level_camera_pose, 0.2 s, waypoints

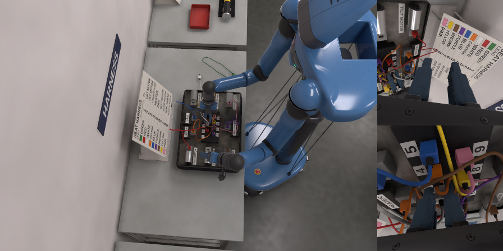R 31 1835 836, -4 87 -49, 100 0 -8, 17. L 11 1634 554, -62 68 39, -76 -65 -6, 28. Base. Camera 1986, -4 91 40, 100 4 0
R508959459496587451600500492017 L503909388438568539424435494028 B500500500

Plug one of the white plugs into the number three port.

R507959458496587451600500492000 L503909389
